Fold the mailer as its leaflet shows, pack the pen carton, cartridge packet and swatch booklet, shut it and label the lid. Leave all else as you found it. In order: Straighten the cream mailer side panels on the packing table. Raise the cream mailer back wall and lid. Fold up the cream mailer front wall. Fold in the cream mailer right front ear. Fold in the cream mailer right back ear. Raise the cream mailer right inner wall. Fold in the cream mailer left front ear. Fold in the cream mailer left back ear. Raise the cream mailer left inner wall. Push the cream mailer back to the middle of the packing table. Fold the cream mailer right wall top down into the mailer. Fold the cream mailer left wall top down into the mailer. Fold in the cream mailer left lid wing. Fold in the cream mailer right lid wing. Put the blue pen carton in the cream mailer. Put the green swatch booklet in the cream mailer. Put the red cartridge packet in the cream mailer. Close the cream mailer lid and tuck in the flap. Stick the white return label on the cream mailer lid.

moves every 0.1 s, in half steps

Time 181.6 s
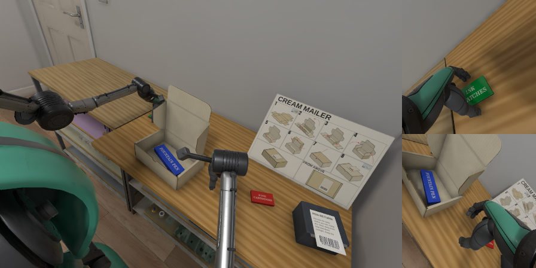C538 R526620347501600505519495598058t515510624i524583625m506583625r490540566l479539560e512597241 L467647458498600498443497418081t515501625i524405625m506405625r490460566l479461560e396596378

Lm500499500
hold
hold
L498504499t500499500i500502500m501503501
L498502499t500496500i500505500m501505501
hold
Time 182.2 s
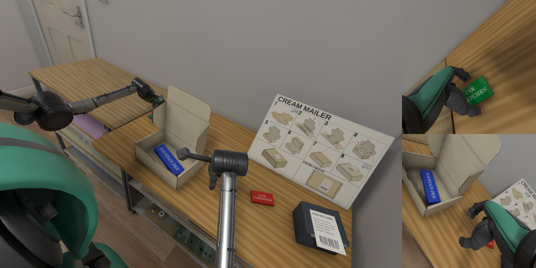C538 R526620347501600505519495598058t515510624i524583625m506583625r490540566l479539560e512597241 L467647459499600499443498418076t515499625i524408625m506407625r490460566l479461560e395597378

L498502499t500497500i500505500m500505500
Lt500497500i500505500m500505500
Lt500497500m500505500
Lt500497500i500505500m500505500
Lt500497500i500505500m500505500
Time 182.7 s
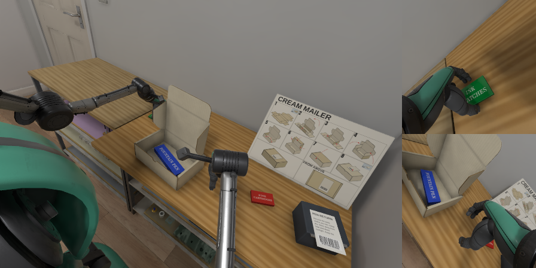C538 R526620347501600505519495598058t515510624i524583625m506583625r490540566l479539560e512597241 L467647459499600499443498418066t515494625i524415625m507412625r490460566l479461560e396596378

Lt500497500i500505500m500505500
Lt500497500i500505500m500505500
Lt500497500i500505500m500505500
Lt500497500i500505500m500505500
Lt500497500i500505500m500505500
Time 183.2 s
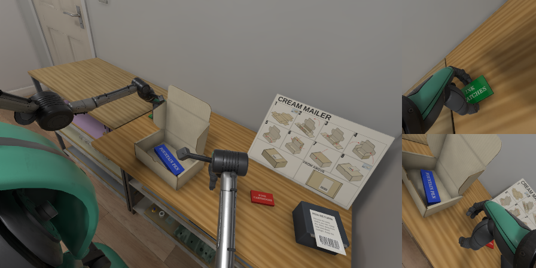C538 R526620347501600505519495598058t515510624i524583625m506583625r490540566l479539560e512597241 L467647459499600498443498418056t515491625i524421626m507419625r490460566l479461560e395596378

Lt500496500i500505500m500505500
Lt500501500i500501500m500505500
Lt500500499m499500500
L498500499t500495500i500503500m500501500r500500499l500500499
Lt501489499i499505499m500502499r500500497l500500497
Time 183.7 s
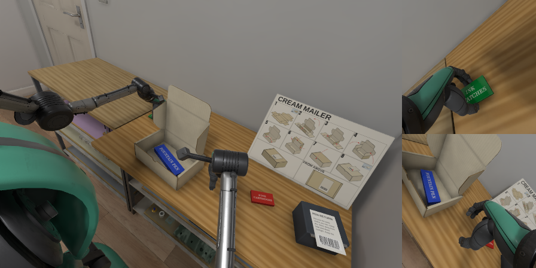C538 R526620347501600505519495598058t515510624i524583625m506583625r490540566l479539560e512597241 L467647459499600498443498418054t515490624i524422626m506422625r490460566l479461559e395596378

L500500500t501487499i499506499m500505499l501500497
Lt501489499i499506499r500500497
Lt500488499i500508499m500507499r500500497l501499497
L500498500
L500484500r500500497
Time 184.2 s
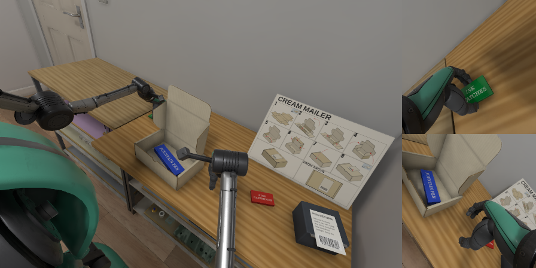C538 R526620347501600505519495598058t515510624i524583625m506583625r490540566l479539560e512597241 L467647459498600498443497418051t515489624i524423625m507423625r491460561l479460555e396596378

L500464500r499500497l500500498
L500436497
L496418492r500499497l500500498
L484426465500498500500
L470446434500496500500
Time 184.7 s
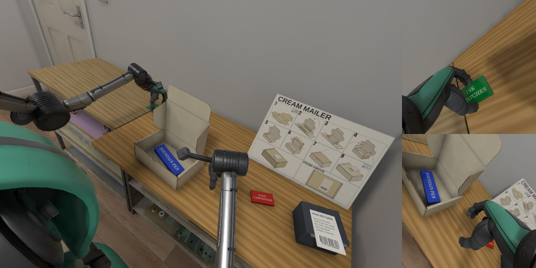C538 R526620347501600505519495598058t515510624i524583625m506583625r490540566l479539560e512597241 L465630453499600498444498417051t515489624i524423625m507423625r490459557l479460552e392597378

L459468411499494502500t501488499r499499499l500499499
L455480403499494502500
L455486400499494502500
L455486400499492502500r500499499l500499499
L455486400499492502500
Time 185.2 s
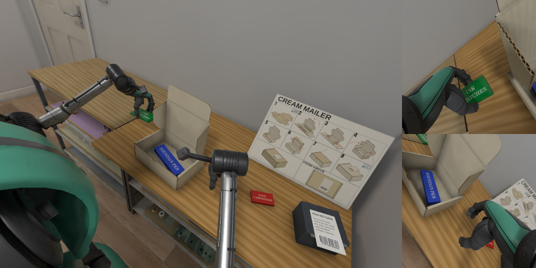C538 R526620347501600505519495598058t515510624i524583625m506583625r490540566l479539560e512597241 L453624428499600499450499414051t515489624i524423625m507423625r490458556l478459551e378609366

L455488398497494500500
L455488398497494500500
L461488400499494502500
L488490403499494502500
L523496407
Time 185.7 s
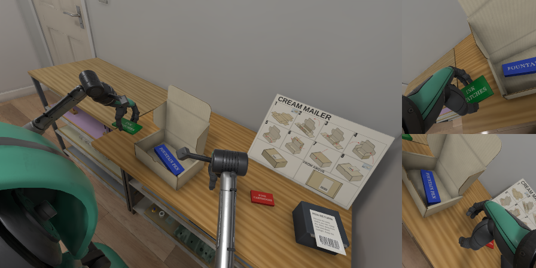C538 R525619347501600505519495598058t515510624i524583625m506583625r490540566l479539560e512597241 L444621403499600499454499411051t515489624i524423625m507423625r490458556l478458551e367615352

L555500414496496502500
L577502425499496502500
L586504430499496502500e559496515
L586504430e555486537
L584504433498498499500e563488520
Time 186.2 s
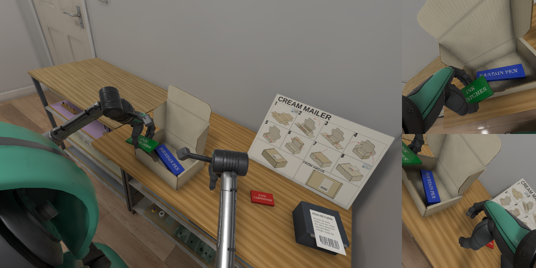C538 R526620347501600505519495598058t515510624i524583625m506583625r490540566l479539560e512597241 L466621380498600498457498410051t515489624i524423625m507423625r490458556l478458551e381615352

L583504440498496499500e572492495
L579508479
L572516525
L560534546
L547546544t502488499i499506499r500499500
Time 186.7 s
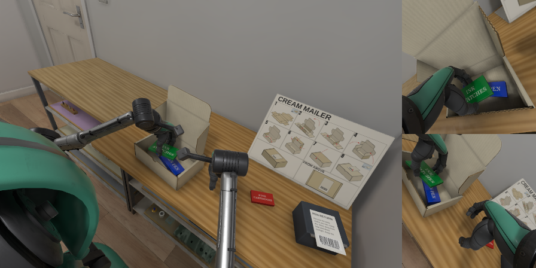C538 R526620347501600505519495598058t515510624i524583625m506583625r490540566l479539560e512597241 L485627381498600498459497409051t515489624i524423625m507423625r490458556l478458551e397612353

L527554528e499492522
L510554513e482492537
L501550506e477494533
L498540503e483498515
L499528502
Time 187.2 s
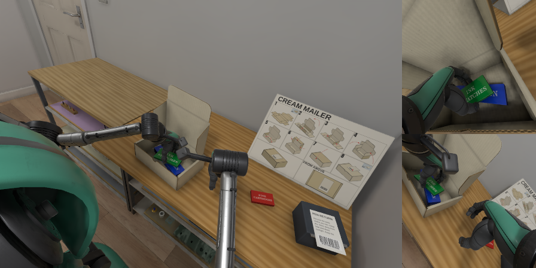C538 R526619347501600505519495598058t515510624i524583625m506583625r490540566l479539560e512597241 L488640384498600498459497409051t516489624i524423625m507423625r490457556l478458551e395610359

L500518500
L500508500
hold
hold
L500500500500500500500
hold
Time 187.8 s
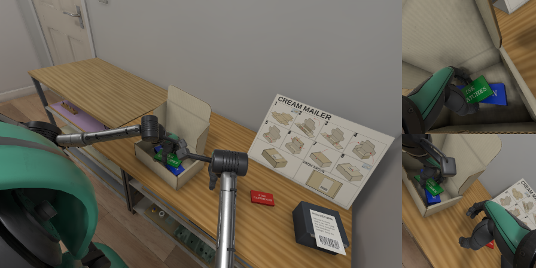C538 R526620347501600505519495598058t515510624i524583625m506583625r490540566l479539560e512597241 L488641384499600498459498409051t516490624i524423625m506424625r490457556l478458551e394610359

Lt500487499i499506500m500505499
hold
L500500500
hold
hold
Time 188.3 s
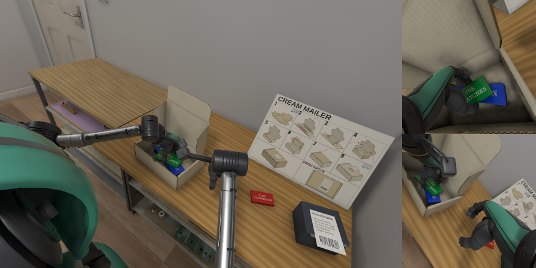C538 R526620347501600505519495598058t515510624i524583625m506583625r490540566l479539560e512597241 L488641384499600498459498409051t515490624i523423626m506423625r490457556l478458551e394610359

hold
Lt499488499
Lt500494500i500503500m500502500
Lt501500500i500499500m500499500
Lt500501500
Lt500502500i500498500m500498500
Lt500502500i500498500m500498500
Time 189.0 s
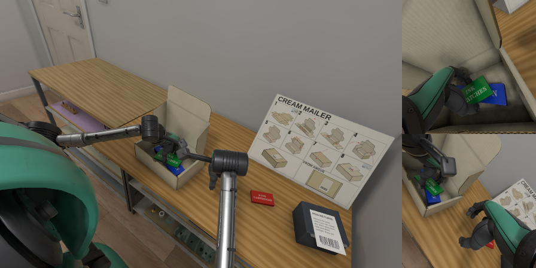C538 R526620347501600505519495598058t515510624i524583625m506583625r490540566l479539560e512597241 L488641384499600498459498409055t515492624i524422626m506422625r490457556l478458551e394610359

Lt500503500i500497500m500496500
Lt500506500i500491500m500488500r500500503l500501501
Lt500503500m500487500r500503506l501502505
Lt500501500r500501504l500501504
Lt500499500m500499500r500502506l501501506
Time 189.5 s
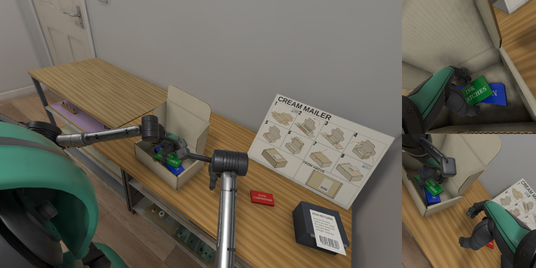C538 R526620347501600505519495598058t515510624i524583625m506583625r490540566l479539560e512597241 L488641384499600498459498409071t515496624i524412626m507409625r490459561l478460554e394610359

Lm500502500r500501505
Lr500502503l501501504
L500482500t500499500r500500502l500500502
L498458499m500501500l500500501
L493438492
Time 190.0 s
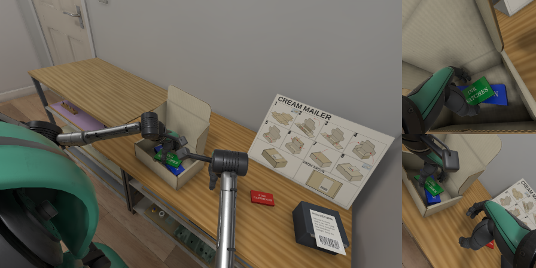C538 R526620347501600505519495598058t515510624i524583625m506583625r490540566l479539560e512597241 L488637384499600498459498409069t515495624i524412626m506411625r490460566l479461559e395610359

L485426483
L465434471
L437454457
L421474472500510500500e434512508
L412488506500524500500
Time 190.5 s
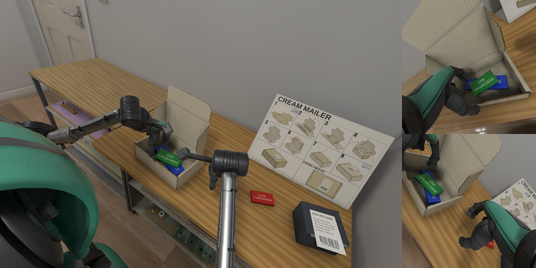C538 R526620347501600505519495598058t515510624i524583625m506583625r490540566l479539560e512597241 L476622377500600499456499410068t515495624i524412626m506412625r490460566l479461559e388611360

L413496539500534500500
L418500555501538498500
L420500562503540500500
L422498563503542500500
L432496569502542497500
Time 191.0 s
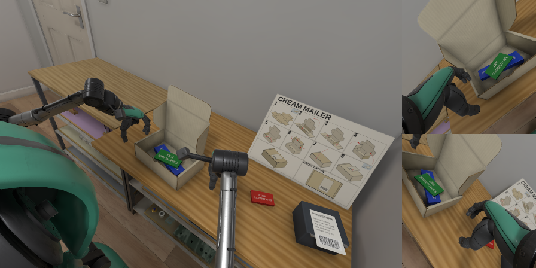C538 R526620347501600505519495598058t515510624i524583625m506583625r490540566l479539560e512597241 L456622389500600500430500428068t515495624i524412626m506412625r490460566l479461559e357606367

L445496579502542497500
L461496588502540497500
L471494594502540497500
L483494572501530498500
L493496532
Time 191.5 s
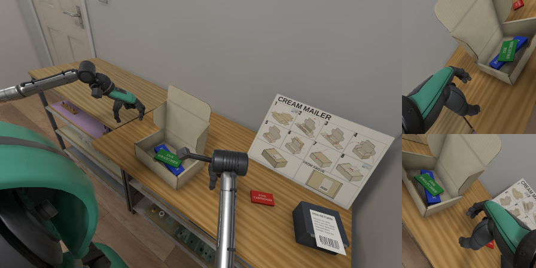C538 R526620347501600505519495598058t515510624i524583625m506583625r490540566l479539560e512597241 L444621412504600502409504459068t515495624i524412626m506412625r490460566l479461559e343593374

hold
L500498497
hold
R524504501t500495500i500506500m500506500
R564514506497498500500t500492500i500508500m500508500
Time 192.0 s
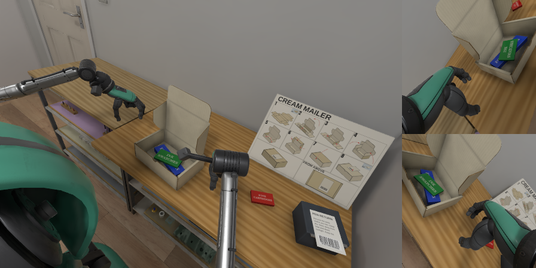C538 R527620347501600505519495598060t515509624i524584625m506584625r490540566l479539560e512596241 L443620414504600501408504461068t515495624i524412626m506412625r490460566l479461559e343593375

R587518508
R592520507497496500500
R592520507497496500500
R592518507497498500500
R591518506496498499500
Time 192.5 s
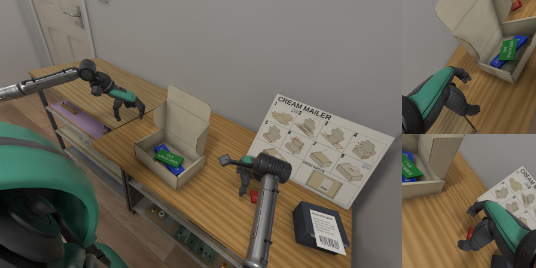C538 R552626349500600502516498599074t515502624i524591625m506591625r490540566l479539560e517593249 L443620414504600501408504461068t515495624i524412626m506412625r490460566l479461559e343593374

R591518506
R592518507498496499500
R592518507496496499500
R566514505
R529506502
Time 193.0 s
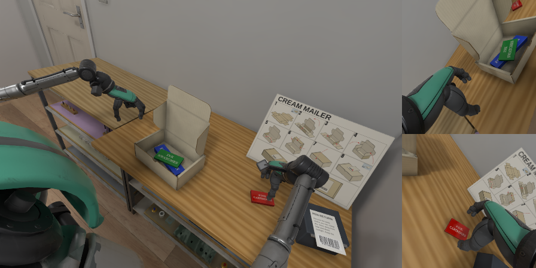C538 R575631351499600498513502599074t515502624i524591625m506591625r490540566l479539560e522589263 L443620414504600501408504461068t515495624i524412626m506412625r490460566l479461559e343593374

hold
hold
hold
hold
R500532500500498500500
